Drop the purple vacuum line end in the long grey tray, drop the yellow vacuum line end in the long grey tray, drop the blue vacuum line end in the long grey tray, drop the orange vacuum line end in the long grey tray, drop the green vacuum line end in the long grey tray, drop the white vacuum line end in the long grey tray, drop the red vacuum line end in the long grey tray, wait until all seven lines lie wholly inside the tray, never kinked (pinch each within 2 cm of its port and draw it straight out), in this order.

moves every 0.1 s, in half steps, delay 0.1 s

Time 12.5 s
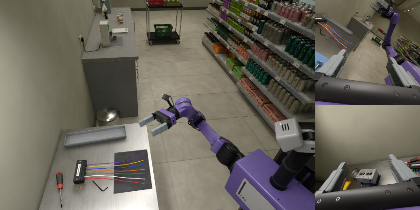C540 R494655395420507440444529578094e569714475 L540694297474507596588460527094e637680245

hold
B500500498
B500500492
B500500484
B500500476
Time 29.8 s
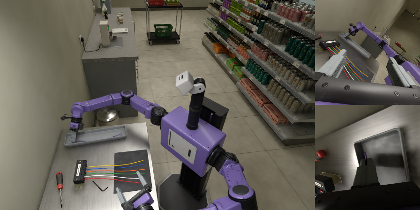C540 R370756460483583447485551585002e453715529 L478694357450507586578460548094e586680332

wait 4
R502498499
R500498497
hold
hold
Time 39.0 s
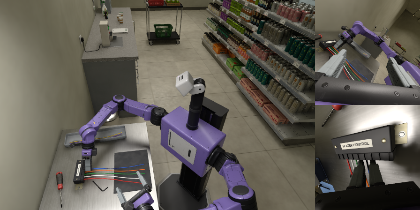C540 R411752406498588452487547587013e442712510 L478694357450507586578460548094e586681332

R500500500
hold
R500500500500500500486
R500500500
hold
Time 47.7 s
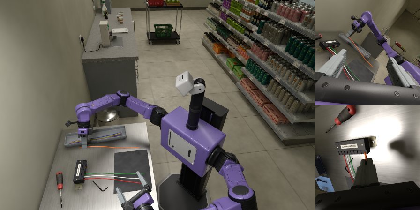C540 R401731430495591460482539590002e446709518 L478694357450507586578460548094e586681332

R413488603515496506500
R413488603516496507500
R413488603516496507500
R414492600515496506500
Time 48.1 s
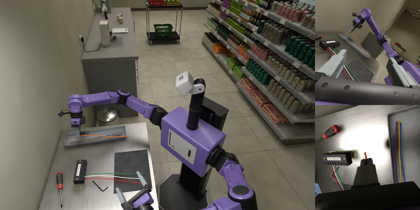C540 R386729449493594468478530593002e447708519 L478694357450507586578460548094e586681332

R419518591513496507500
R428550576512496511500
R448588550506498513500
R468610523501500514500
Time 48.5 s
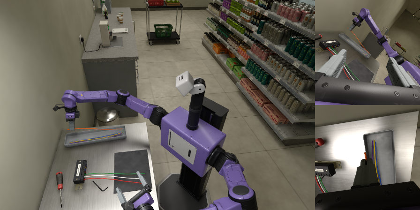C540 R372733464489596475474522594002e446707518 L478694357450507586578460548094e586681332

R484612505498500514500
R492598499497500512500
R496572498
R499548498
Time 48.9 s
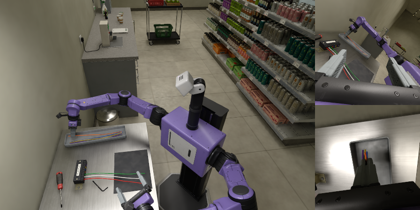C540 R368752466482595474472520594002e449712523 L478694357450507586578460548094e586681332

R500524500
hold
hold
hold
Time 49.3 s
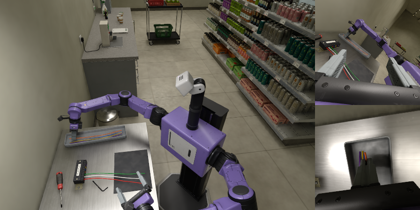C540 R368756466481595474472521594002e450713524 L478694357450507586578460548094e586681332

hold
hold
hold
hold
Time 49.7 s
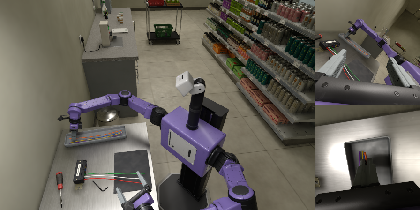C540 R368757466481595474472521594002e450714524 L478694357450507586578460548094e586681332

hold
hold
hold
hold
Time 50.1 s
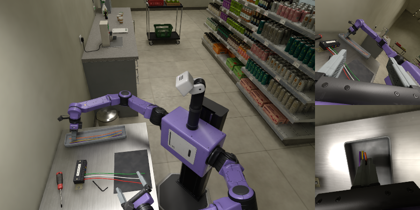C540 R368756466481595474472521594002e450713524 L478694357450507586578460548094e586681332

hold
hold
hold
hold
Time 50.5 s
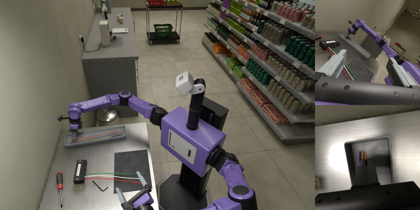C540 R368756466481595474472521594002e450713524 L478694357450507586578460548094e586681332

R500496500500500500514
R502486499500500500511
R506466501
R514446499
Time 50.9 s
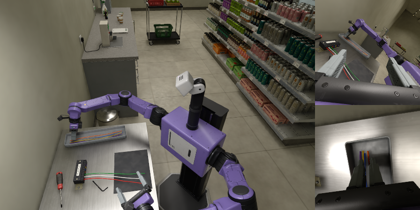C540 R368755466481595474472521594013e449713524 L478694357450507586578460548094e586681332

R530430483499500498500
R544424459495502497500
R559444430491502492500
R569470407488504489500
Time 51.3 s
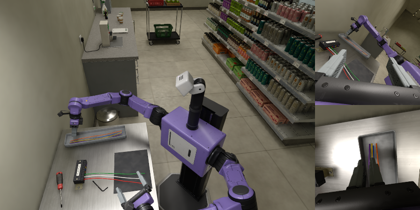C540 R374743461482594472473523594013e450712525 L478694358450507586578460548094e586681332

R574490394488504489500
R576496390488504489500
R576498390486504488500e484500480
R576498390486504488500
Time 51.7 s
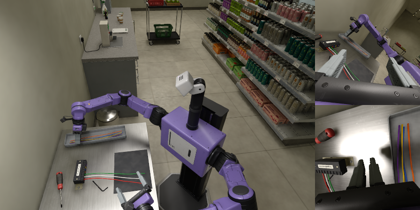C540 R387740442488593466477531592013e448711522 L478694357450507586578460548094e586681332

R575498389486504488500
R575496389486502488500
R575496389486502488500
R572502391486502488500
